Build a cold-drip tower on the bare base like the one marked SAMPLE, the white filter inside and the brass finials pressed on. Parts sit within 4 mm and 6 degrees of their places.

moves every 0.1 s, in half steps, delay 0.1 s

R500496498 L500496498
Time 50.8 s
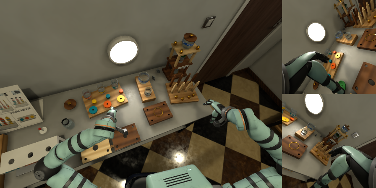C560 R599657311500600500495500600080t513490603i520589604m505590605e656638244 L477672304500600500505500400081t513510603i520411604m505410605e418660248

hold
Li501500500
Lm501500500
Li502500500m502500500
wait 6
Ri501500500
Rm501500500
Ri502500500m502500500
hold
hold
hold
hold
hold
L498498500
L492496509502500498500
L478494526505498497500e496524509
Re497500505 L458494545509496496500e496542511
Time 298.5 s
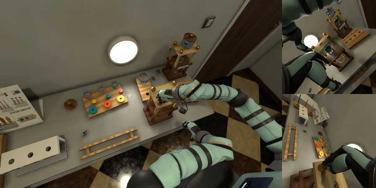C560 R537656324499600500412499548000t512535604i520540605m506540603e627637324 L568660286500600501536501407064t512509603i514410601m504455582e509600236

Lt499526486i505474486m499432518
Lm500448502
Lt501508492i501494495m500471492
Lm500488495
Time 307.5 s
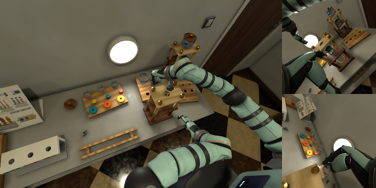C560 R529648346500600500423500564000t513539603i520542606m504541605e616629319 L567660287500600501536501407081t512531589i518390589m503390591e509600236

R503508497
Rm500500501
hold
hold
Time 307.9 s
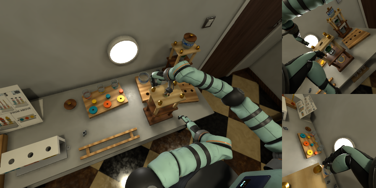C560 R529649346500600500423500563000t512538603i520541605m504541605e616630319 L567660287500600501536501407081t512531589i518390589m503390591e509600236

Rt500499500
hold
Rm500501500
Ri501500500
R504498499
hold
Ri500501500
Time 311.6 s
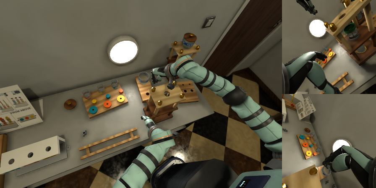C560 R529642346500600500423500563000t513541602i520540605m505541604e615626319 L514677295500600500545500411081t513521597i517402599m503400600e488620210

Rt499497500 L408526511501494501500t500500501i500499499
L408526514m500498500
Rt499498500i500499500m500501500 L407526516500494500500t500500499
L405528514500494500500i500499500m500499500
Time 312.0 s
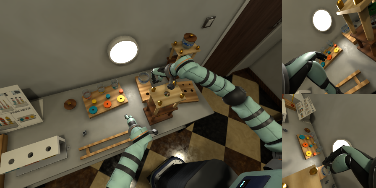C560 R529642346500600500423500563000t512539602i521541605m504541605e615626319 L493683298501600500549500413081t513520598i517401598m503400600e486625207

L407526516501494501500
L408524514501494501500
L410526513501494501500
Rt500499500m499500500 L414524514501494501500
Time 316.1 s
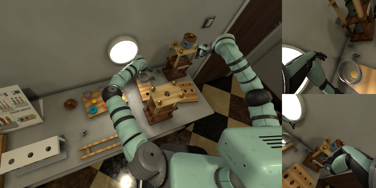C560 R595642393500600500483500599000t513538601i521541605m504541605e642626317 L515693407501600500487500401081t513520597i518401598m503400600e477635319

hold
hold
hold
hold
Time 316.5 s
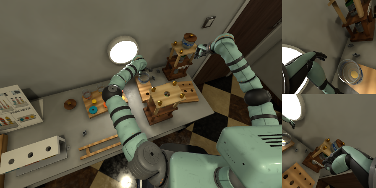C560 R594642394500600500483500599000t513538601i521541605m504541605e642626317 L515694407501600500487500401081t513520597i518401598m503400600e477635319

L518508499500502500500
L534524504500504502500
L538530504
L530528502500502500500
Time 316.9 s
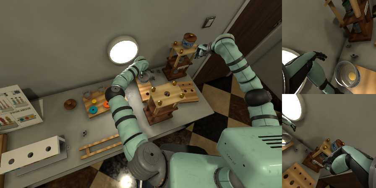C560 R594642394500600500483500599000t513538601i521541605m504541605e642626317 L521699408500600500485500401081t513520597i518401598m503400600e482638321

L518522499
L506514498
L502506496
L502502496
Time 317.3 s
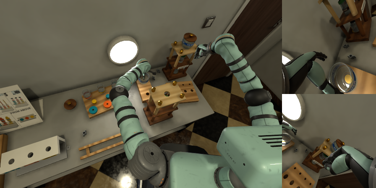C560 R594642394500600500483500599000t513538601i521541605m504541605e642626317 L522703409500600500484500401081t513520597i518401598m503400600e484640322

hold
hold
L500496496
L500496496
hold
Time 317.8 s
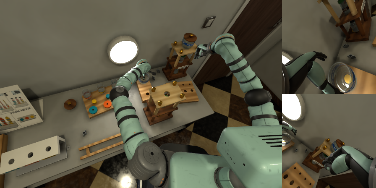C560 R594642394500600500483500599000t513538601i521541605m504541605e642626317 L522703409500600500484500401081t513520597i518401598m503400600e484641322

hold
L500496496
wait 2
Ri499499500 L498514496
L496532498
L496542498
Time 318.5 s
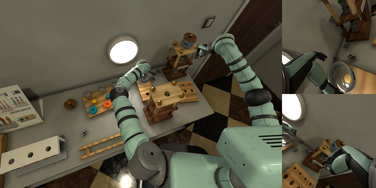C560 R595642394500600500483500599000t513538601i521541605m504541605e642626317 L521706409500600500484500401081t513520597i518401598m503400600e485643322

Ri500499500 L500544496
L500534498
L500524496
L502510496
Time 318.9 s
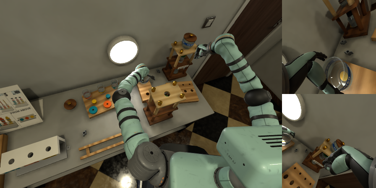C560 R594642394500600500483500599000t513537602i521541605m504541605e642626317 L521716409500600500484500401081t513520597i518401598m503400600e487648322

Rt500499500 L502500496
hold
hold
Lt502499502i501503503m500507503
Lt503493504i501508503m500509502
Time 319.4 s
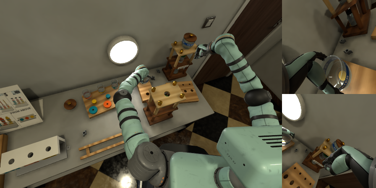C560 R595642394500600500483500599000t512537601i521541605m504541605e642626317 L521716409500600500484500401081t513520598i518401599m503401600e488648322

Lt503492504i501508503m500509502
Lt498491504i500508504m500509502
Lt497493503i500509503m500508502
Lt496494502m500508501
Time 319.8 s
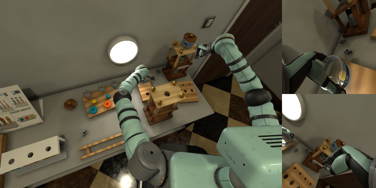C560 R595642394500600500483500599000t512537601i521541605m504541605e642626317 L521716409500600500484500401081t513512602i518411604m504414603e488648322

Lt495494501i500509503m500508501
Lt493491501i500509502m500508501
Lt494485502i500509502m499508500
Lt494485502m499509500
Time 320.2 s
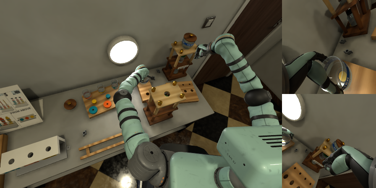C560 R595642394500600500483500599000t512537601i521541605m504541605e642626317 L521716409500600500485500401081t508510602i519414604m503416604e488648322

Lt496486502i500507502
Lt499487502i500506502
R504494496 L500494496
R519482489500502500500 L500476496
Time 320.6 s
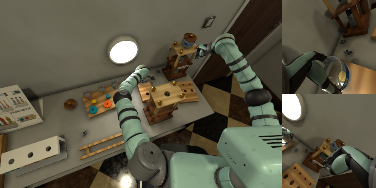C560 R595642393500600500483500599000t512537601i521541605m504541605e643626317 L521715409500600500484500401081t506508603i519412604m503415604e488648322

R535468480500506500500 L500456496
R554452471500510500500 L502442496
R568442464500510500500 L502434496
R574438462500510500500 L502422496e490458501
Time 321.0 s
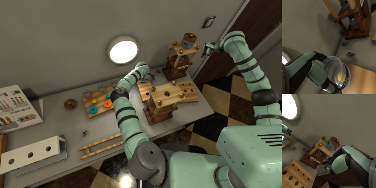C560 R605633389500600501489499599000t512537601i521541605m504541605e652623314 L521705409500600500484500401081t506507603i519411604m502414604e484642321

R574438462500512500500 L502410496e490452501
R572438464500512500500i500501500 L502400496e490452499
R572438464498512500500 L502398496e494454500
R570438464498512500500 L500414496e498462500
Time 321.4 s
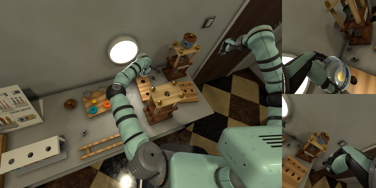C560 R623618380500600501499499600000t512537601i520540605m504541605e663616309 L521683409500600500485500401081t506507603i519411604m502414603e481631321

R570438464500510500500t500499500 L500436496e502472500
R572438464500510500500 L500464498
R572438464498512500500 L502486498
R570440464498512500500t500499500
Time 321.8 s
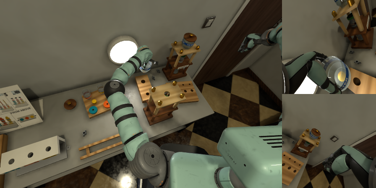C560 R637607374499600500506500600000t512536601i520540605m504541605e671608303 L521677409500600500484500401081t506507603i519411604m502414603e480627321

R570438464500512500500
R570438464500512500500
R566442466500510498500i501502501
R554452471500508498500
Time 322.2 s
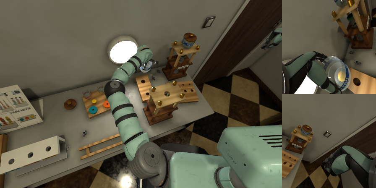C560 R654593366500600501515500599000t512536601i520540605m504541605e676601296 L521677409500600500484500401081t506507603i519411604m502414603e480627321

R539466478500506500500
R519482487500504500500t499500500
R504492494
hold
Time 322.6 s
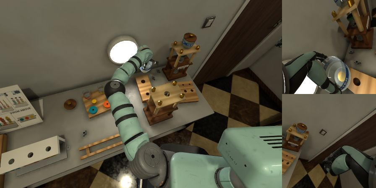C560 R658590364499600500518500598000t512536601i521542606m504541605e677598294 L521677409500600500484500401081t506507603i519411604m502414603e480627321

Ri500499500
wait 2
Rm500499500
R498496496t499500501i499499500
hold
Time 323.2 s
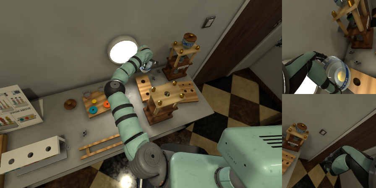C560 R658590364500600500518500598000t512536602i521541605m504541605e676598294 L521677409500600500484500401081t506507603i519411604m502414603e480627321

hold
R498498496
hold
Ri500499500 B499503502
B497512507
B493525513
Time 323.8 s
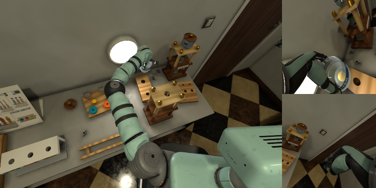C560 R656590365499600500517500599000t512536602i521541605m504541605e674598294 L519677408500600500485500401081t506507603i519411604m502414603e477627320

B490537519
Ri499498500 B487546525
L484498494 B485554529
B484558531
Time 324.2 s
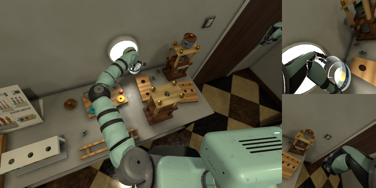C560 R624590367500600500509500600000t512536602i520540605m504541605e649597298 L485677400500600500493500400081t506507603i519411604m502414603e451627308

B483558531
B484555530
B486550527
B488541523
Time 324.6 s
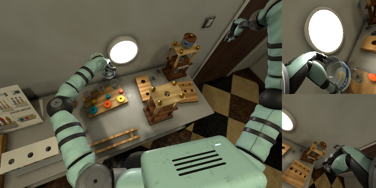C560 R591589366500600500501500600000t512536602i520540605m504541605e618598299 L449677387501600500501500400081t506507603i519411604m502414603e420627293

B491531517
B495519510
hold
hold
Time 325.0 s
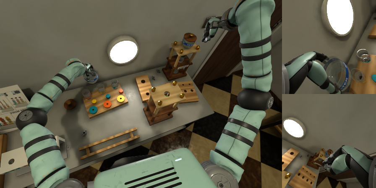C560 R572589364500600500497500600000t512536602i520540605m504541605e607598299 L429677379501600500505500400081t506507603i519411604m502414603e409627286

hold
hold
hold
hold
